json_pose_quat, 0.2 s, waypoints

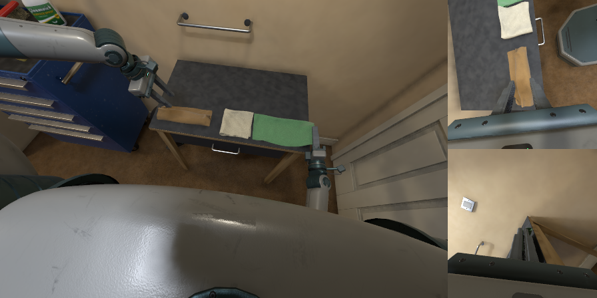R 576 -350 805, 100 -2 0, -1 -30 -95, 3. L 538 303 941, 20 -26 -94, -98 0 -21, 39. Base. Camera 113 11 1472, 41 6 -91, 15 -99 0
{"right": {"position": [0.576, -0.350, 0.805], "rotation": [0.412, -0.566, 0.425, -0.573], "gripper": 0.003}, "left": {"position": [0.538, 0.303, 0.941], "rotation": [0.017, 0.687, -0.707, 0.167], "gripper": 0.039}, "base": [0.000, 0.000, 0.000]}

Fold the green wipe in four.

{"right": {"position": [0.577, -0.342, 0.814], "rotation": [0.377, -0.591, 0.388, -0.599], "gripper": 0.000}}
